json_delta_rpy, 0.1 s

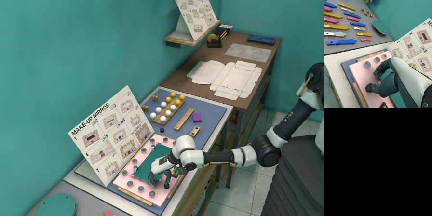R 568 -231 67, 0 0 -100, 99 -13 0, 28, tips 15 25 125, 23 68 126, 7 68 125, -10 41 63, -22 39 58. Base. Camera 630 515 1024, -8 -80 -60, -99 13 -3

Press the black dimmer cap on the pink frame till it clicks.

{"arm": {"position": {"x": -1.7, "y": 0.0, "z": -3.5}, "little": {"little_x": -0.3, "little_y": -0.1, "little_z": 1.4}}}
